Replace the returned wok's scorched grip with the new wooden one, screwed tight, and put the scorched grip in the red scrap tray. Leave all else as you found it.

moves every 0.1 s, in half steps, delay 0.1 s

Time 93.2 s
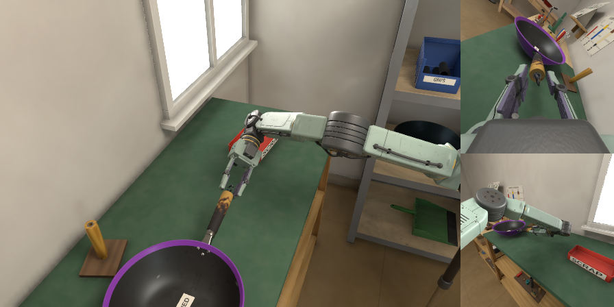C538 R492678440463529412412460524036e563623427

R500498500456534396500
R500500500457536394500
R500500500457536397500
R500500500456536396500e500502497
R500500500456534396500e496510492
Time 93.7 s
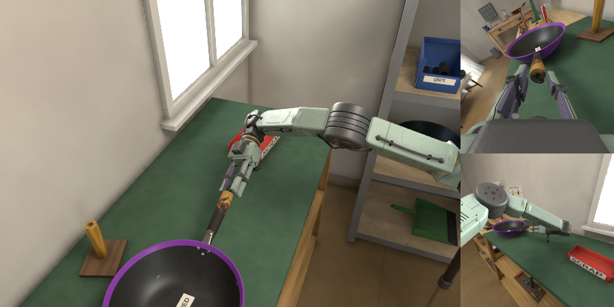C538 R492678440463529412431555548036e564620429

R498502499457534397500
R500500500456536396464
R502500501456536396500
R500500500456534399500
R500500500465528414500
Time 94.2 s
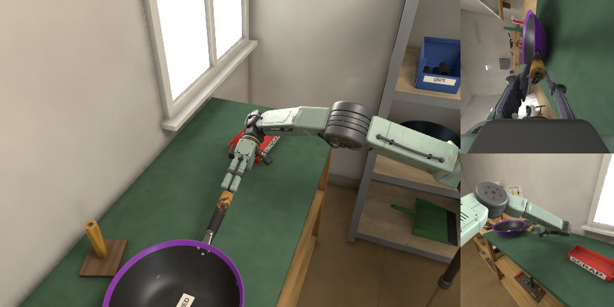C538 R492678440463530412520595524028e564619430

R500500500475520441500
R500498500485512465500
R500500500
hold
hold
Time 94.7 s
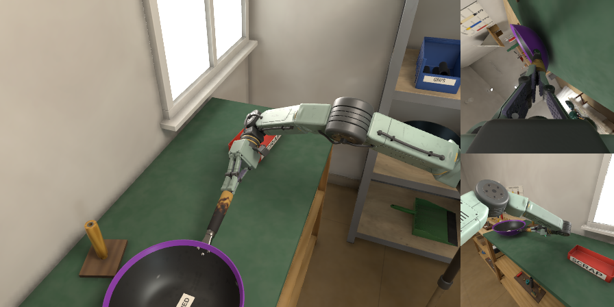C538 R492678440463530412556583505004e565619431

R500500500510492521500
R500500500518484544500
R502500501530476572500
R502500501538470592500
R500500500542466600500
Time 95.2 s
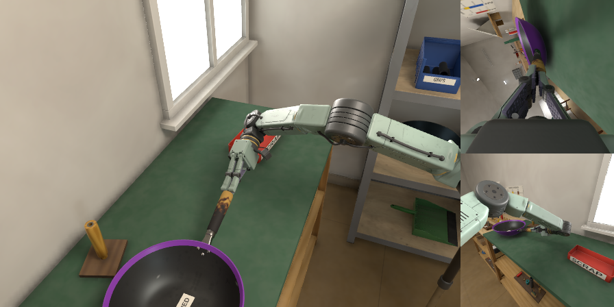C538 R492678440463530412520595524003e564619430

R500500500544464604500e492516487
R500500500544464604500
R500500500544464601500
R500498500544464601500
R500498500544464604500
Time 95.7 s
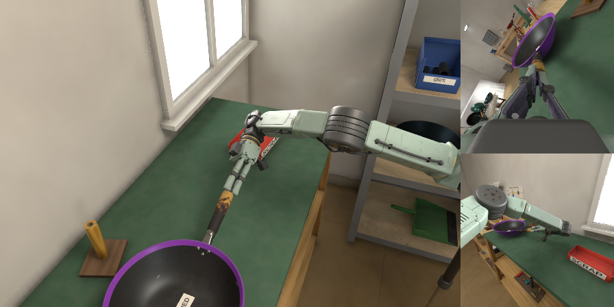C538 R492678440463530412432556548003e563623427

R500498500544464604500
R500498500544464604500
R502500501544464604500
R502500501543464603500
R500500500543464603500
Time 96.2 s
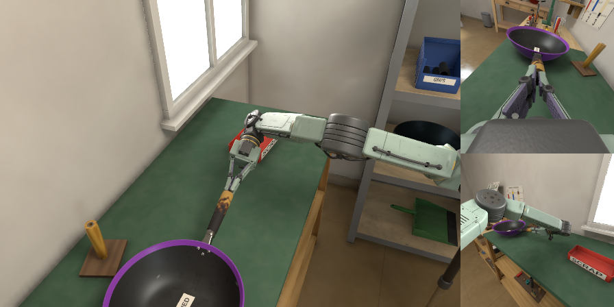C538 R492678440463530412411461524003e561626424

R500498500542466600530e499504494
R501500498536472584500
R501498498526480557500e500496503
R500500500505494513500
R500500500486510471500
